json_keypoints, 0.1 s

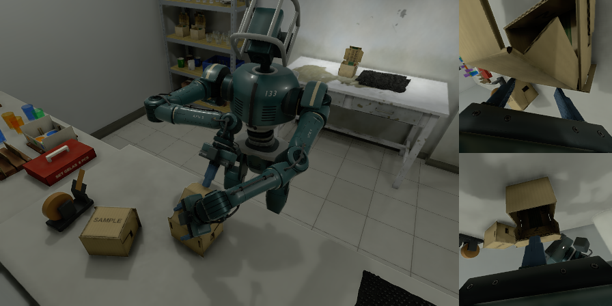R 498 -10 194, 69 -9 -72, 13 99 0, 0. L 620 -35 122, -5 -64 -77, 58 61 -54, 79. Base. Camera 1003 312 782, -71 -34 -62, -43 90 0
{"right": {"points": [415.6, -0.2, 280.4, 496.9, -20.4, 194.0, 499.5, -0.5, 194.0]}, "left": {"points": [625.8, 41.9, 213.9, 649.0, -4.4, 94.8, 591.7, -64.9, 148.4]}, "base": [0.0, 0.0, 0.000]}

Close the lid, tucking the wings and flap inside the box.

{"right": {"points": [401.4, 0.6, 257.9, 489.3, -20.4, 178.3, 491.8, -0.4, 178.4]}, "left": {"points": [621.7, 40.8, 212.0, 644.9, -5.4, 92.9, 587.8, -66.0, 146.4]}, "base": [0.0, -0.1, 0.000]}
